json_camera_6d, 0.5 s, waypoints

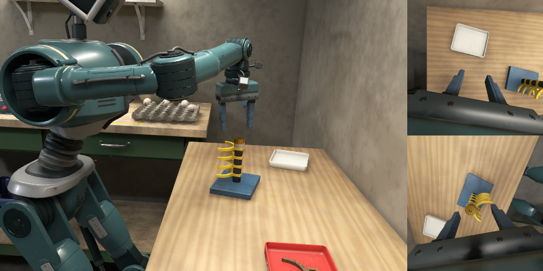R 93 -31 1031, 1 95 31, -94 11 -31, 70. L 164 -95 1298, 37 92 12, -29 24 -93, 48. Base. Camera 441, 4 -96 -27
{"right": {"position": [0.093, -0.031, 1.031], "rotation": [0.329, 0.290, -0.899, -0.944, 0.112, -0.310], "gripper": 0.070}, "left": {"position": [0.164, -0.095, 1.298], "rotation": [0.880, -0.310, -0.359, -0.294, 0.238, -0.926], "gripper": 0.048}, "base": [0.000, 0.000, 0.000]}

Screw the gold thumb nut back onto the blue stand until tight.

{"right": {"position": [0.046, -0.023, 0.960], "rotation": [0.612, 0.298, -0.732, -0.779, 0.383, -0.496], "gripper": 0.070}, "left": {"position": [0.163, -0.095, 1.298], "rotation": [0.881, -0.307, -0.359, -0.294, 0.238, -0.926], "gripper": 0.048}, "base": [0.000, 0.000, 0.000]}
